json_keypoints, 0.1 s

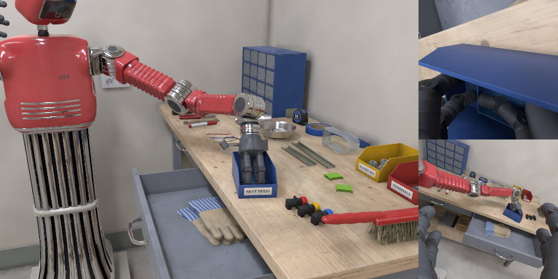R 404 -59 613, -7 95 -29, 93 17 33, 126, tips 18 -74 147, 18 74 147, -18 74 147, -18 -74 147. L 706 567 164, 48 -12 -87, -84 21 -50, 0, tips 18 -5 138, 18 -21 146, -18 -21 146, -18 -5 137. Camera 1589 171 633, -91 27 -32, 29 96 0
{"right": {"points": [413.0, -173.7, 648.6, 336.5, -72.1, 588.9, 471.9, -46.6, 637.6], "thumb": [18.4, -73.8, 146.7], "index": [18.4, 73.6, 146.7], "middle": [-18.4, 73.6, 146.7], "ring": [-18.4, -73.6, 146.7]}, "left": {"points": [648.4, 581.6, 268.1, 697.8, 569.4, 159.0, 714.6, 565.2, 168.9], "thumb": [18.4, -5.4, 138.2], "index": [18.4, -21.0, 145.9], "middle": [-18.4, -20.6, 145.5], "ring": [-18.4, -5.5, 137.0]}}

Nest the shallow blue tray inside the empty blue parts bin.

{"right": {"points": [412.7, -173.8, 648.8, 336.3, -72.2, 589.1, 471.6, -46.7, 637.9]}, "left": {"points": [648.9, 581.3, 268.6, 696.6, 569.6, 158.4, 717.2, 564.5, 170.6], "thumb": [18.4, -6.9, 137.3], "index": [18.4, -29.8, 144.4], "middle": [-18.4, -28.9, 144.0], "ring": [-18.4, -10.5, 135.7]}}
